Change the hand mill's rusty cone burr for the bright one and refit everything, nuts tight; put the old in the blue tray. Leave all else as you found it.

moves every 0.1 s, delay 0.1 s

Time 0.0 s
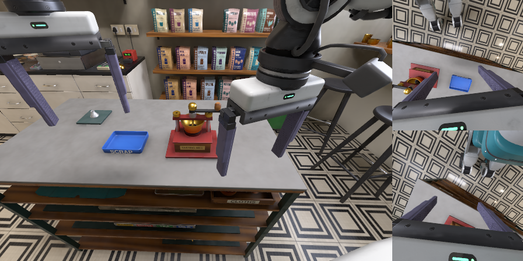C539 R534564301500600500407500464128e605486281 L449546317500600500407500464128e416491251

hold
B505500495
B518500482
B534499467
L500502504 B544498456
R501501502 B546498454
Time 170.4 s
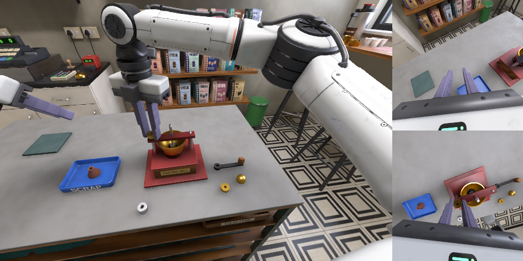C539 R472574333500600500591500458025e545515316 L409562342515579560597500475032e383514228

R500501500500558500500
R500501500500558500500
R500501500500558500500e498492497
R499501500500557500500
R500501500500557500500e498492497
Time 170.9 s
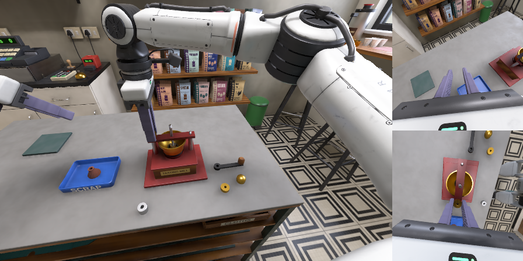C539 R472574333500600500513500401025e545512314 L409562342515579560597500475032e383514228

R500501500500558500500
R500501500500558500500e498492496
R500501500500558500500
R500501500500558500500e496491496
R500501500500558500500
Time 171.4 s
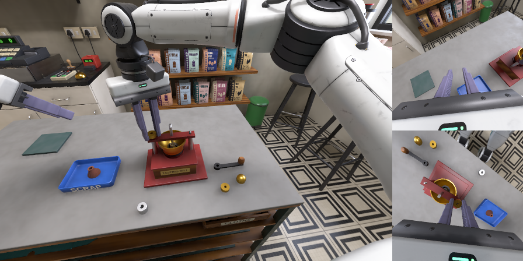C539 R472573333500600500412500453025e545507312 L409561342515579560597500475032e383514228

R500501500500558500500e497491495
R500501500500558500500
R500501500500557500500e496489493
R500501500500557500500
R500501500500554500510
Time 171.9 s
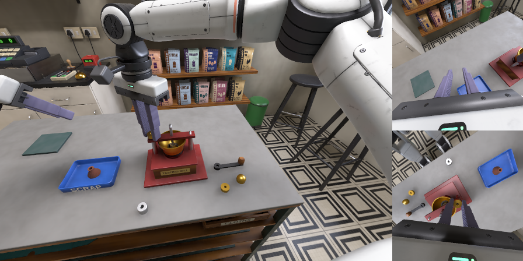C539 R472574333500600500418500558025e544502309 L409561342515579560597500475032e383514228

R500501500500534500500
hold
hold
hold
hold
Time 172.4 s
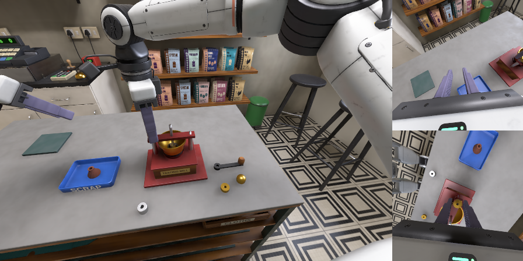C539 R472574333500600500458500591035e543500308 L409561342515579560597500475032e383514228

R500500500500496500500
R500500500500476500500e500502501
R500499500500454500500
R500499500500444500500
R500500501500442500500e502509506
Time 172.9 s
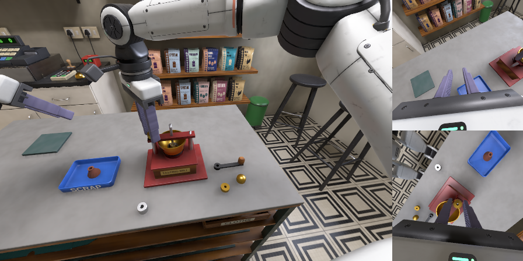C539 R472574333500600500436500577035e543501309 L409561342515579560597500475032e383514228

R500500500500442500500
R500500500500442500500e501508505
R500500500500442500500
R500500500500443500500
R500500500500443499500e500508504
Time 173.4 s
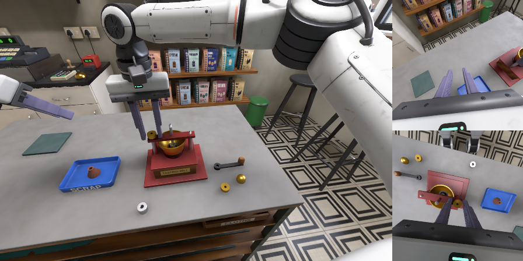C539 R472574333499600500406500467035e545507312 L409561342515579560597500475032e383514228

R500500500500442499500
R499500500500442500500e500507503
R500501500500442500500
R500500500500442500500e501506502
R500500500500442500500
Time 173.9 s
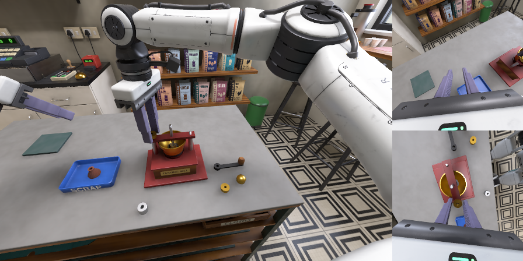C539 R472574333500600500487500401035e545512314 L409562342515579560597500475032e383514228

R500500500500442500500
R500500500500443500500e500505502
R500500500500443500500
R500500500500442500500
R500500500500442500500e500505501
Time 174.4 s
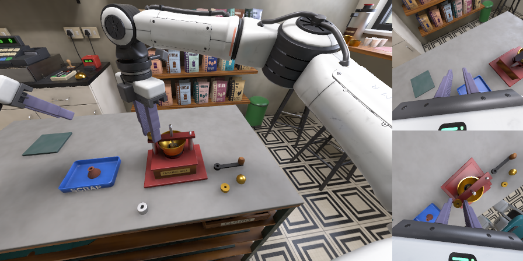C539 R472574333500600500583500444035e545515315 L409562342515579560597500475032e383514228

R500500500500442500500
R500500500500442500500e500504501
R500501500500446500465
R500500500500467500500
R500500500500489500500
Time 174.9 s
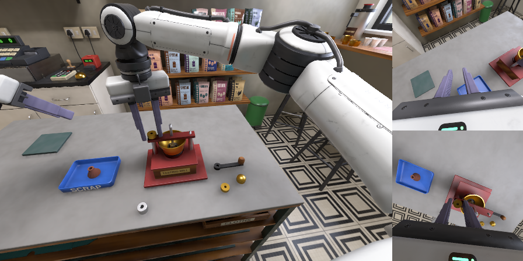C539 R472574333500600500592500539035e544518316 L409561342515579560597500475032e383514228

hold
hold
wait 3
R500500500500523501500
R500501500500547501500e502496500
R500501500500554500500
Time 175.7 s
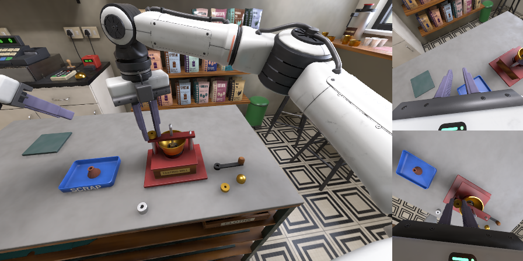C539 R472574333500600500590500544025e545518316 L409561342515579560597500475032e383514228

R500501500500555500500e500493498
R500501500500555500500
R500501500500555500500
R500501500500555500500e500493498
R500501500500555500500
